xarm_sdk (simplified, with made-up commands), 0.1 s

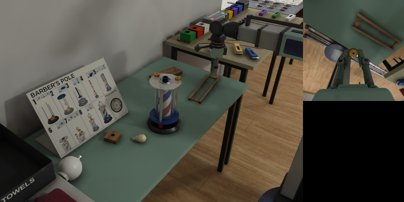R 0 -597 199, -1 0 -100, -80 -60 1, 25. Base. Camera 1225 -81 893, -67 -49 -56, -59 80 0
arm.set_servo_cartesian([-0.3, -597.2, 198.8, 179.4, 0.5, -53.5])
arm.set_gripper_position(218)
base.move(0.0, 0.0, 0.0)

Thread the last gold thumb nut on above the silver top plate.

arm.set_servo_cartesian([59.5, -610.8, 228.7, 180.0, 0.2, -41.0])
arm.set_gripper_position(110)
base.move(-0.2, 0.0, 0.0)
